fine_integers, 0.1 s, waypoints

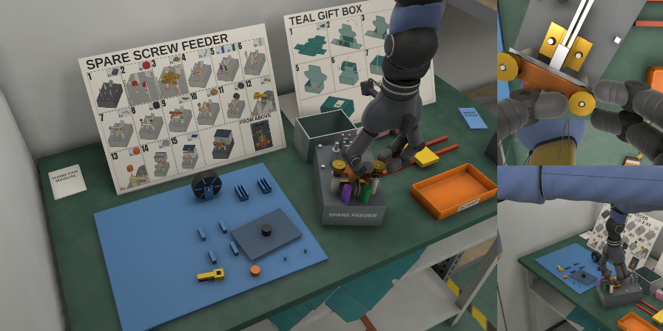R 543 -418 135, 0 0 -100, -36 -93 0, 22, tips 0 -23 158, 15 21 161, -15 21 160. Base. Camera 268 198 734, 52 -51 -69, -69 -72 0
54295,-41831,13527,-30849,5801,56,2174,0,-2323,15787,1517,2107,16050,-1517,2095,16017,0,0,0

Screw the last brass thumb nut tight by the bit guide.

54272,-41889,13458,-31206,-3306,116,2140,0,-2294,15865,1517,2117,16042,-1517,2136,16011,5,1,-1
